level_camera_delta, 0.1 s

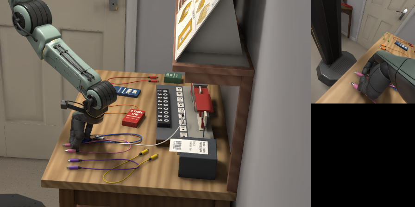R -222 868 1443, -25 96 -15, -19 10 98, 0, tips 22 42 128, 25 65 130, 9 53 78, -13 50 69. Camera 866, 2 44 90, 100 -5 0

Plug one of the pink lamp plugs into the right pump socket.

R500501500500500500501t500503499i500496498m500500500r499501500
